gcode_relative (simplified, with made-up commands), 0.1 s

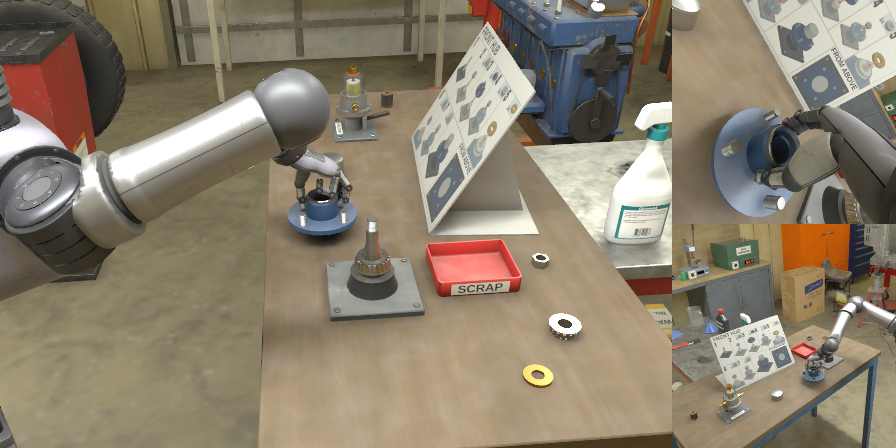R 519 -50 58, -1 0 -100, 90 -44 -1, 50, tips 13 9 105, 21 71 105, 5 71 105, -8 35 47. Base. Camera -87 -842 619, 54 66 -52, 77 -64 -3

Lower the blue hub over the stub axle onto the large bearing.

G91 G1 X-1.1 Y-3.2 Z20.3 A0.0 B0.0 C0.0 S34.8
M100 (ring) 0.0 0.9 -0.8
